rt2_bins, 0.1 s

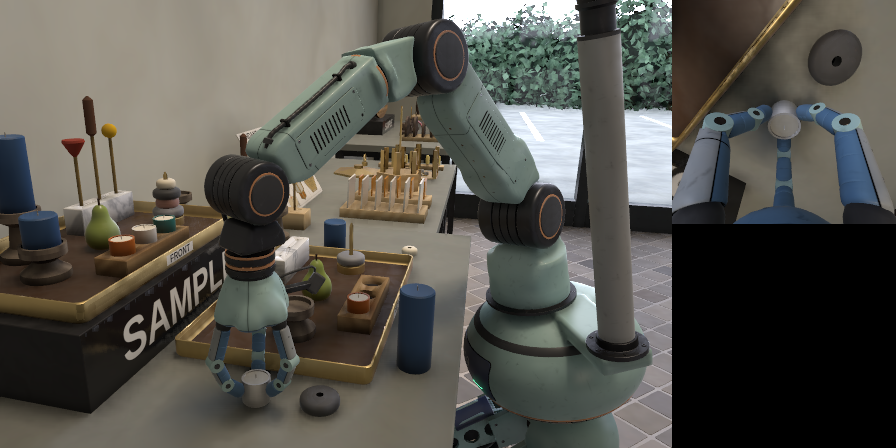R 440 323 33, -1 -1 -100, 5 100 -1, 32, tips 0 -24 146, 21 12 146, -21 12 146. Base. Camera 391 941 428, -8 -95 -29, -100 8 1

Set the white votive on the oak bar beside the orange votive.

0 124 123 139 128 128 128 224 128 128 128 128 128 128 128 128 128 128 128 128
